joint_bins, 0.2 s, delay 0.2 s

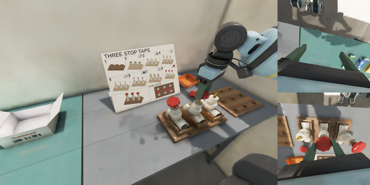R joints 126 74 -76 112 98 -107 24, 444 -402 966, 1 -1 -100, -27 96 -1, 49. L joints 140 64 -80 134 -66 103 -106, 349 260 995, 0 0 -100, 0 100 0, 110. Torso joints 333. Base. Camera 217 -32 1246, 73 -29 -62, -37 -93 0

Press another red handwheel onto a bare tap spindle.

127 129 123 129 126 133 128 91 128 128 128 128 128 128 128 255 128 128 128 128
